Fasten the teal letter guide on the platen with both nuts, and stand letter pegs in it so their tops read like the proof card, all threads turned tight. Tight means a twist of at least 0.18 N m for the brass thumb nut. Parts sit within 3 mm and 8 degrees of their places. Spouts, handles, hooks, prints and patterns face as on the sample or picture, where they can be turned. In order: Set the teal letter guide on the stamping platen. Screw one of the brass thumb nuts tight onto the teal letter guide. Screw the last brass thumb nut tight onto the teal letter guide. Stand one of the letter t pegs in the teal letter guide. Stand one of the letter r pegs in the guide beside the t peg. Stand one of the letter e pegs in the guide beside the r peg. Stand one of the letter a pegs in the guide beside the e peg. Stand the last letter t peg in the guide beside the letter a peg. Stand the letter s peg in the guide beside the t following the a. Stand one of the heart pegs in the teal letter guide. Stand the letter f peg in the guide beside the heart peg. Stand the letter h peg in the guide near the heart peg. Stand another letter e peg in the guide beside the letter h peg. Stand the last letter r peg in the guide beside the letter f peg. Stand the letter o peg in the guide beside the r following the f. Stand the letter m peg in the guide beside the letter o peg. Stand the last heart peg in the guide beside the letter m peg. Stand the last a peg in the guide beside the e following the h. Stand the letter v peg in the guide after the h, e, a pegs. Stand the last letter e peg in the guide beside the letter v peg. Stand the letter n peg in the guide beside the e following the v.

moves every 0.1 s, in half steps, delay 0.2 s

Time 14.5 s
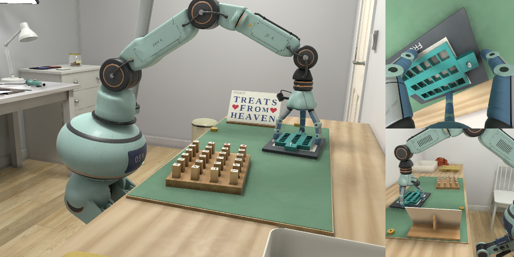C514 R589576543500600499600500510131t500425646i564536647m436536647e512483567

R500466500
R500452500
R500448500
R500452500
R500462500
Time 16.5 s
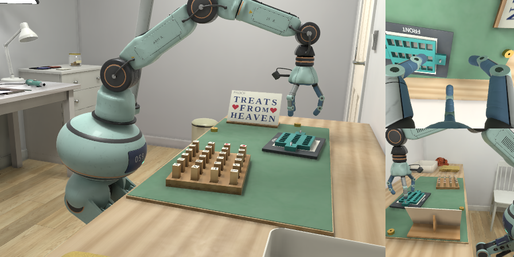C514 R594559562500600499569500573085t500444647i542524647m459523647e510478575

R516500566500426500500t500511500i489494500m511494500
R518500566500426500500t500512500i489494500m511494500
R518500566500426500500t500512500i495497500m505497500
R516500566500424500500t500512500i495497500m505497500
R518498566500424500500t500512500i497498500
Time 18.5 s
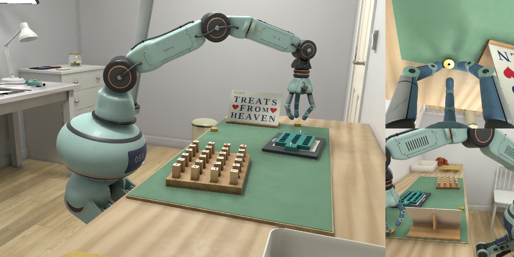C514 R605572605500600500420500560035t500474647i522513647m477513647e521492595

hold
R500502496
R502506494
R502514496
R502520498
R500524498
R500524500
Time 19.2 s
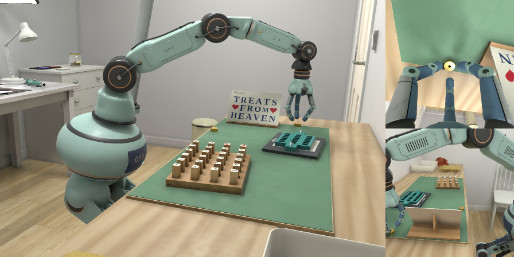C514 R605574604500600500420500560035t500474647i522513647m477513647e521493595

R500516500
R500508500
R500504500
hold
hold
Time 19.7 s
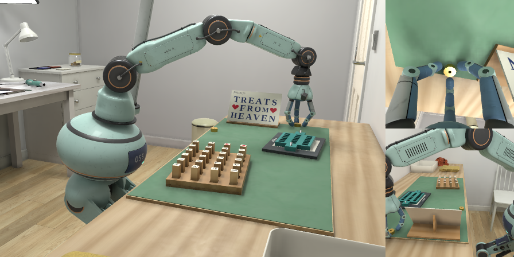C514 R606579604500600500420500560035t500474647i522513647m477513647e522495595

Rt500505500i496497500m504497500
hold
Rt500505500i495497500m504497500
Rt500505500i495497500m505498500
Rt500502500i498499500m502499500
Rt500504499i495497498m505497498
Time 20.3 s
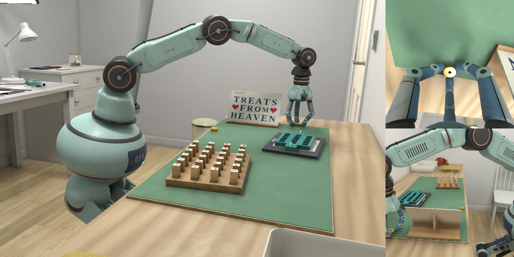C514 R606579604500600500420500560027t500479647i519511647m481511647e522495595

Rt500506497i491495495m509495496
Rt500508496i488493494m511494494
R500498500i489494495m510494495
R500490500i490494495
R500478500
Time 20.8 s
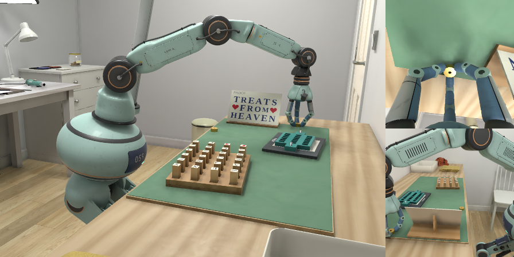C514 R606579604500600500420500560020t500482646i516509646m484509646e522495595

R500460500
R500442500i490495495
R500430500
R498430494
R494446478500498500500
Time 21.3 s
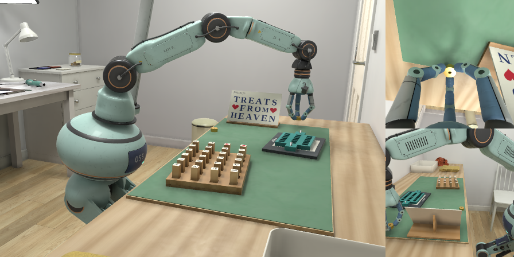C514 R606571604500600500420500560020t500482646i516509646m484509646e521492595

R490464460
R484482436500496502500
R480490414500494502500
R476496400500492500500
R474496396500492500500
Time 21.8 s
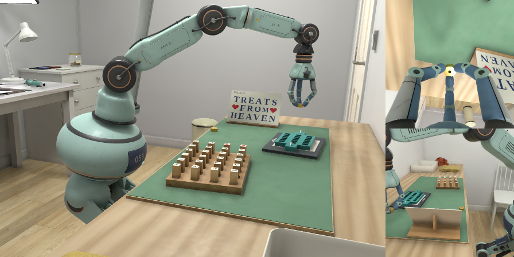C514 R603558595500600500419500559020t500482646i515509646m484509646e517486591

R472496396500492500500i491494496
R474496398498492500500
R474498404498494500500
R478502418498494500500
R486512442
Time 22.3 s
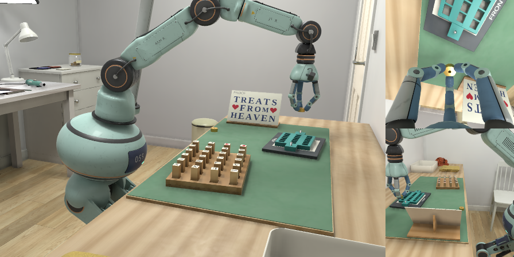C514 R596557567500600500415500552020t500482646i516509646m484509646e512479578

R492524466500498502500
R496524484
R498516496
R500508500
hold
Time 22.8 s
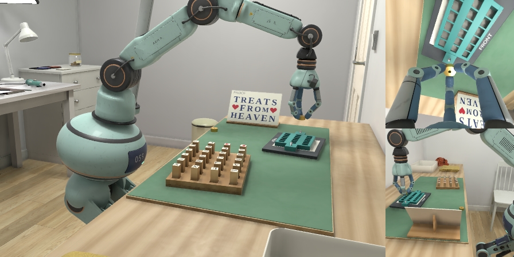C514 R593560553499600500413499550020t500482646i516509646m484509646e511479572

hold
Ri491493495
R500500500
R502506500
R502514500
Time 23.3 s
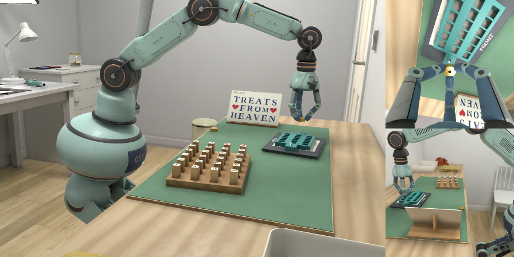C514 R593562553499600500413499550020t500482646i516509646m484509646e511480572

R502522500
R500528500
R500528500
R500522500
R500518500
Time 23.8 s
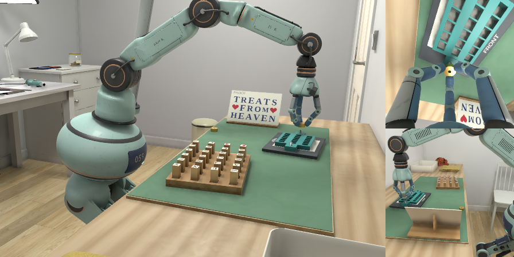C514 R593567553499600500413499550020t500482646i516508646m484509646e512481572

R500514500
R500510500
R500506500
hold
hold
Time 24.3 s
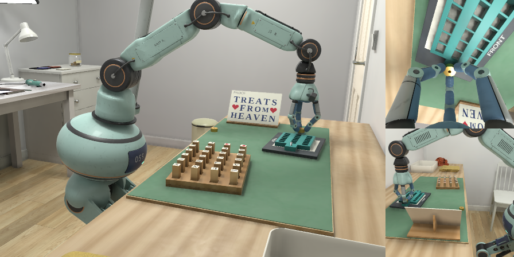C514 R593571553499600500413500550020t500482646i516508646m484509646e513483572

R500502500500524500500t500508497m508494496
R500502500500554500500
R500502500500582500500
R500502500500604500500
R500502500500614500500
R500502500502616500500t500509496i491495496
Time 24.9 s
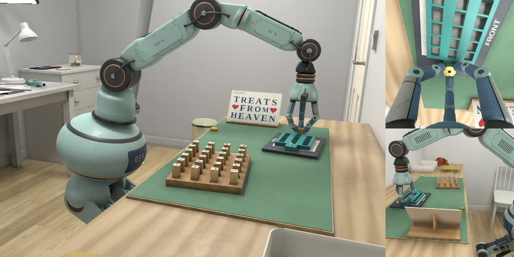C514 R593571553499600500437500578020t500481646i516508646m484509646e513483572

R500502500502618498500
R500502500500616500500
R500502500500616500500
R500502500500616500500
R500502500500616500500
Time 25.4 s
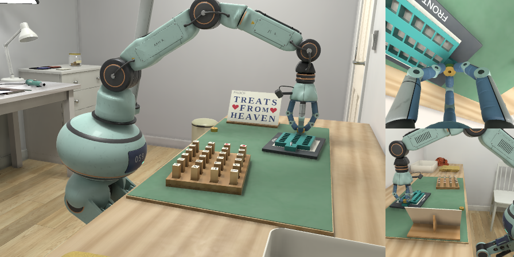C514 R593571553500600500541500591020t500482646i516508646m484509646e513483572

R500502500502616500500
R500502500502618498500
R498502500500616498500
R498502500500616500500
R500502500502616500500
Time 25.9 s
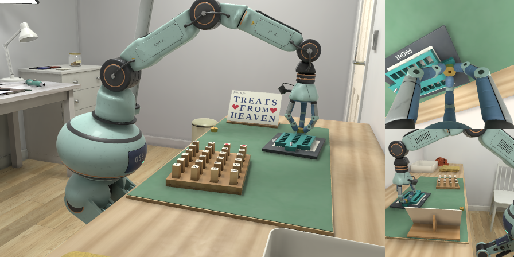C514 R593571553499600500599500516020t500482646i516508646m484509646e513483572

R500502500502614500500m507492496
R500502500500616500500
R500502500500616500500
R500502500500616498500
R500502500500616498500
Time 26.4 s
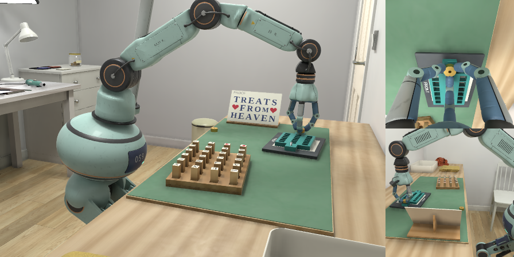C514 R593571553500600500550500413020t500482646i516509646m484509646e513483572

R498502500502616500500
R500502500502616500500
R500502500500618500500
R500502500500616500500
R500502500502612498500
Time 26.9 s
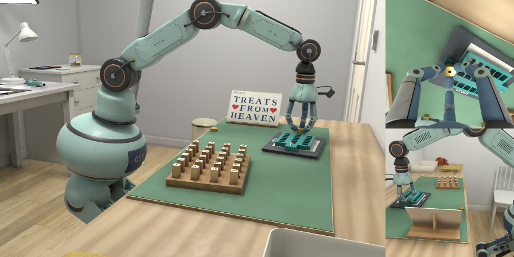C514 R593572553500600500445500417020t500482646i516508646m484508646e513483571

R500502500502590498500
R500502500500564500500
R500502500500536500500
R500502500500512500500
hold
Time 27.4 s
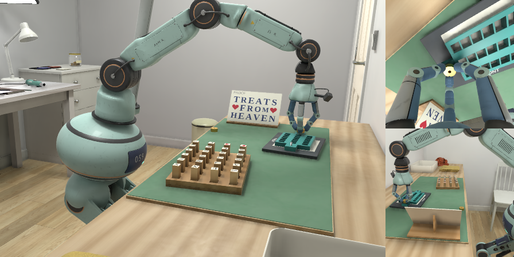C514 R593572553500600500400500492020t500482646i516508646m484508646e513482571

hold
R500502500500492500500t500504498i495498498m504497498
R500502500500476500500t500499500i499500500m501500500
R500502500500438500500t500498500i502501500m498501500
R500502502498402500500t500497500i503501500m497502500
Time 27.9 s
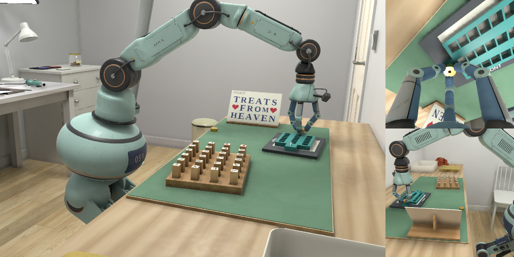C514 R593572553500600500400500496020t500482646i516509646m484508646e513482572

R500502500498386500500
R500500500498382502500m499501500
R500500500500384502500i502500500
R500500500500384500500t500499500i502501500m500501500
R500500500500384500500m499501500
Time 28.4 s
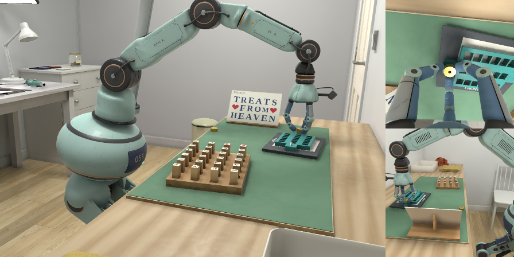C514 R593572553500600500438500421027t500478646i519510646m481510646e513483572

R500498500498384500500
R500500500498382500500
R500500500500382500500
R500500500500384500500
R500500500498384500500m500501500
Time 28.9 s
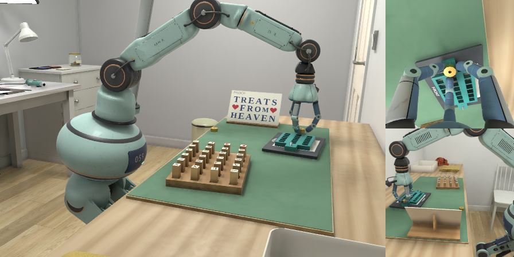C514 R593572553500600500544500410030t500477646i520511646m480511646e513482572

R500500500498382502500
R500498500500384502500
R500500500500382500500
R500500500498384500500
R500500500498384500500
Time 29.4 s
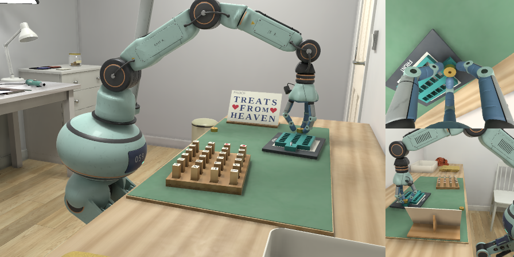C514 R593572553500600500600500499030t500477646i521511646m480512646e513483572

R500500500498382500500
R500500500498384500500
R500500500500384502500
R500500500500382502500
R500500500498384500500
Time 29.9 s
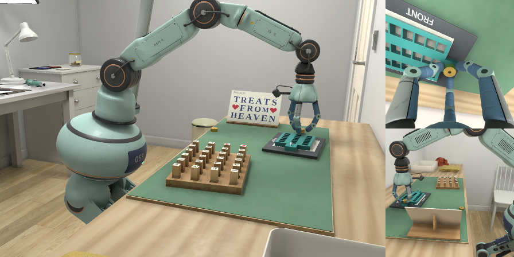C514 R593572553500600500545500589030t500477646i521511646m480512646e513482572

R500500500498384500500
R500500500498384500500
R500500500500390500500
R500498500500404500500
R500500500500442500500
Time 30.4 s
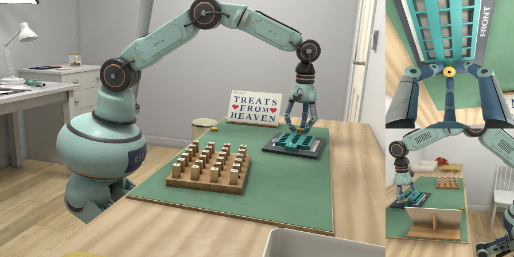C514 R593572553500600500440500580030t500477646i521511646m480512646e513483572

hold
hold
hold
Rt500504500i496498500m503498500
hold
Ri496498500
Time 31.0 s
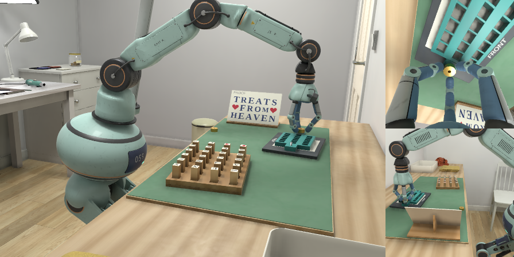C514 R593572553500600500410500544030t500477646i521511646m480512646e513483572

Rt500499500i499500500m500499500
Rt500503499i496498498m504498499
Rt500505498i493496497m506496497
R500500500500512500500t500503499i496498498m503498499
R500500500500536500500t500503499i496498498m503498498
R500500500500566500500t500504498i495498497m504498498
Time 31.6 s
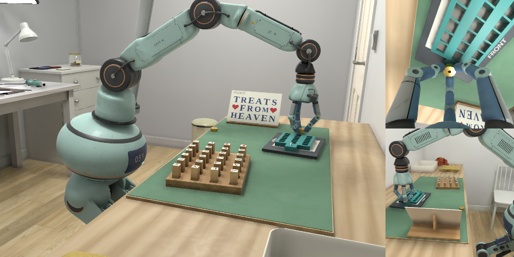C514 R593572553500600500411500546021t500481646i516509646m484509646e513483572

R500500500500596500500i494497497
R500500500500612500500t500505498m505497497
R500498500502616500500t500505498i493497497m506496497
R500498500502616500500t500506497i492496496m507495496
R500500500500618500500t500507497i491496496
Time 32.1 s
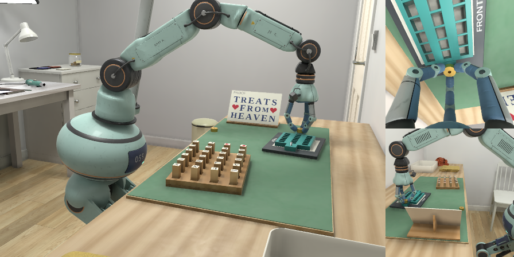C514 R593572553500600500471500596021t500481646i516509646m484510645e513483572

R500500500500618500500
R498498500502618498500
R498498500502618498500
R500498500502618500500
R500498500502616500500
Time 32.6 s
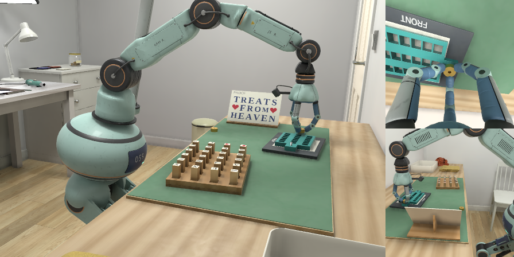C514 R593572553500600500573500568021t500482645i516509645m484510645e513482572

R500500500500618500500
R500500500500616500500
R500498500502618500500
R500498500502618500500
R500500500502618500500
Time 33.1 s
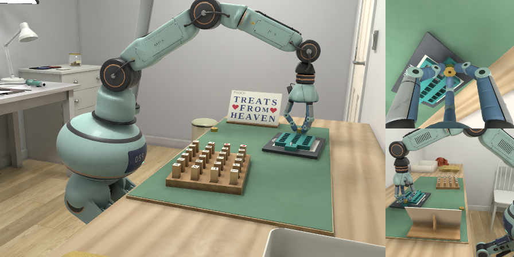C514 R593572553500600500594500465021t500482645i516509645m484510645e513483572

R500500500500618498500
R498498500500618500500
R498498500502618500500
R500500500502618500500
R500500500500616500500
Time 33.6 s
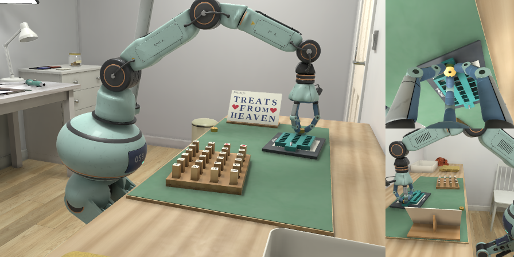C514 R593572553500600500509500400021t500482645i516509646m484510645e513483572

R500500500500616500500
R500498500500618500500
R498498500500618500500
R498500500500604498500
R500500500500580498500
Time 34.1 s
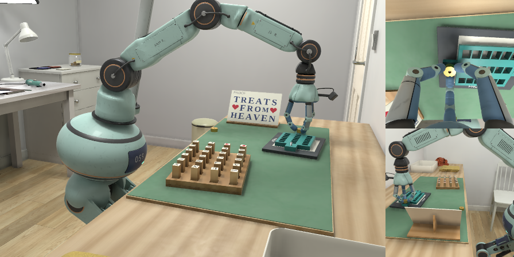C514 R593572553500600500414500448021t500482645i516509646m484510645e513483571

R500498500500552500500
Rt500505498i493496497m505496498
R500500500500504500500t500503499i495497498m504496499
Rm504496498
hold
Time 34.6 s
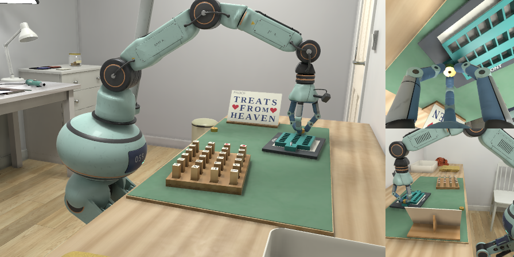C514 R593572553500600500400500498021t500482645i516509646m484509645e513483572

R500500500500496500500t500502499i497499499m502498499
R500500500500488500500t500501500i499500500m500501500
R500500500500460500500t500498500i502501500m498501500
R500500500500420500500
R500500500500392502500m499501500
R500500500498384502500
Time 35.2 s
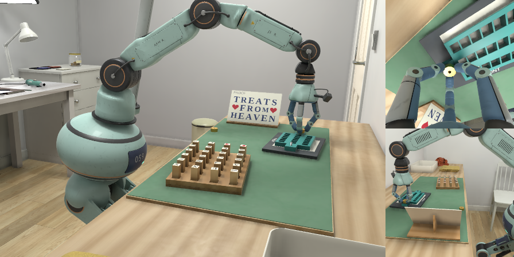C514 R593572553500600500401500484023t500480646i517510646m483510646e513482572

R500500500498384500500t500499500i501501500
R500500500500382500500m499501500
R500500500500384500500t500499500i501501500
R500500500500382500500t500499501i501501501m498501501
R500500500500382500500
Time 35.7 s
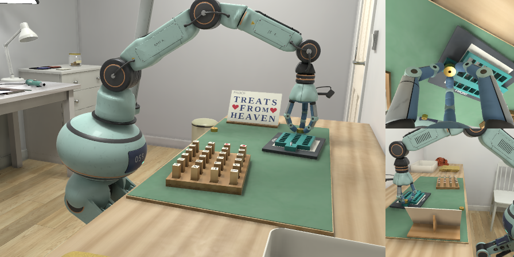C514 R593572553500600500467500406027t500478646i519511646m482511646e513483572

R500500500498384500500t500499501i501500501
R500500500498382500500t500499500i501500500
R500500500500382502500
R500500500500382502500
R500500500498384500500
